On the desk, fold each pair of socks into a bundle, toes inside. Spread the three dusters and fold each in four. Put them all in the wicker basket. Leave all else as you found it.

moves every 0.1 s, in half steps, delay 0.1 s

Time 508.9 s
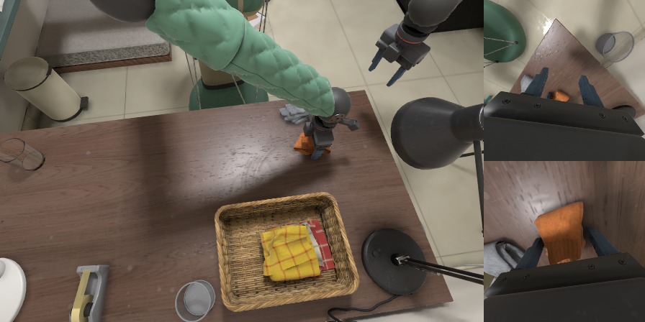C566 R558688348500600500509500400076e460552346 L603646382500600500557500418060e673572485

hold
R498498500500500498490
hold
hold
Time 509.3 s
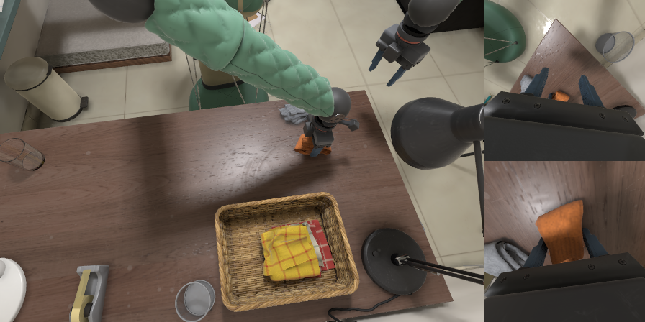C566 R558688348500600500509500400066e459552346 L603646382500600500557500418060e673572485

R498496502500500500490
hold
hold
R500498502500500500490
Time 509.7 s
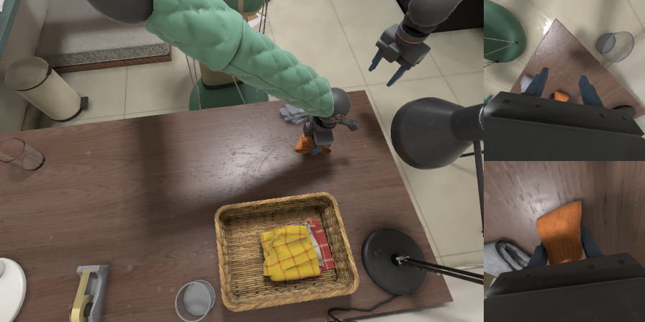C566 R558688348500600500509500400056e459552346 L603646382500600500557500418060e673572485

hold
hold
hold
R498496502500500500490
hold
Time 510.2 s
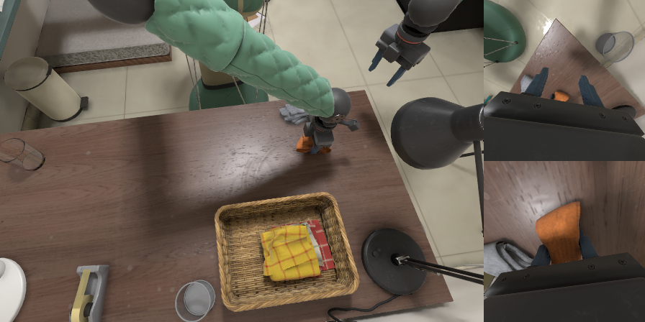C566 R558688348500600500509500400037e460552346 L603646382500600500557500418060e673572485

hold
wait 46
R496482502e508498503
R496464502e500486504
R496448502e492482503
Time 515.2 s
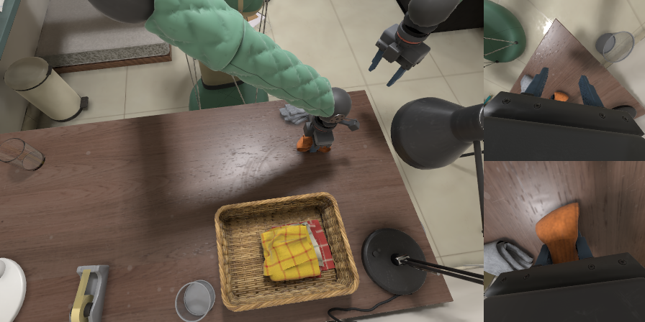C566 R558686348500600500509500400036e459549347 L603646382500600500557500418060e673572485

R492440499e484484500
R485434494
R477428489
R470428482
